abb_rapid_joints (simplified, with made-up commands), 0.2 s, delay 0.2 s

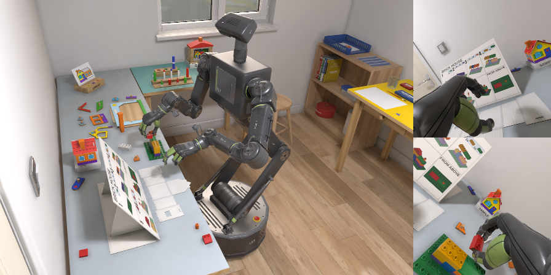R joints 9 13 -22 128 -10 -92 26, 446 -166 113, 17 -7 -98, 98 -9 18, 26, tips 15 25 124, 24 66 125, 6 66 125, -11 43 56, -22 42 50. L joints 59 43 -102 127 -22 -81 109, 456 97 113, 55 -16 -82, -83 -5 -55, 54, tips 15 -12 124, 23 -81 126, 7 -81 125, -10 -40 66, -21 -39 59. Torso joints 396. Base. Camera 1033 1226 1109, -47 -68 -56, -84 54 3
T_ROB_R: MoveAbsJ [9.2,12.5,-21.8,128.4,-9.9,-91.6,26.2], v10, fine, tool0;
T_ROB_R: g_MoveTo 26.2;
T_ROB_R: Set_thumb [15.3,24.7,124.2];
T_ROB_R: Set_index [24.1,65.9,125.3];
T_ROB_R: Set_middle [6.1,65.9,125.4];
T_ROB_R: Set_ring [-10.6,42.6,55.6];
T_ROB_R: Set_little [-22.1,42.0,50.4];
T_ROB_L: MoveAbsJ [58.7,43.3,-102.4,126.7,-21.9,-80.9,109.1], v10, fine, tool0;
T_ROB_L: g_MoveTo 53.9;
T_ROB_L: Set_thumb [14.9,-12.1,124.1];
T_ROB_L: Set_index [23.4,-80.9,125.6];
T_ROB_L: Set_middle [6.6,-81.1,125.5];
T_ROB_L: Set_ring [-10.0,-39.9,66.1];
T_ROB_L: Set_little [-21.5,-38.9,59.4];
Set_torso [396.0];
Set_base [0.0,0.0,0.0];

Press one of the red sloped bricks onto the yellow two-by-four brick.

T_ROB_R: MoveAbsJ [15.9,9.8,-29.8,123.9,-14.7,-108.3,33.4], v200, fine, tool0;
T_ROB_R: g_MoveTo 11.6;
T_ROB_R: Set_thumb [16.8,44.5,118.8];
T_ROB_R: Set_index [22.7,55.6,122.4];
T_ROB_R: Set_middle [5.4,55.3,121.4];
T_ROB_R: Set_ring [-10.3,42.5,55.8];
T_ROB_R: Set_little [-21.6,42.0,50.3];
T_ROB_L: MoveAbsJ [58.7,43.3,-102.4,126.8,-21.9,-80.9,109.1], v10, fine, tool0;
T_ROB_L: g_MoveTo 54.0;
T_ROB_L: Set_thumb [15.6,-12.1,124.0];
T_ROB_L: Set_index [23.4,-81.6,125.1];
T_ROB_L: Set_middle [6.6,-82.0,125.0];
T_ROB_L: Set_ring [-10.0,-39.8,66.1];
T_ROB_L: Set_little [-20.7,-39.0,58.7];
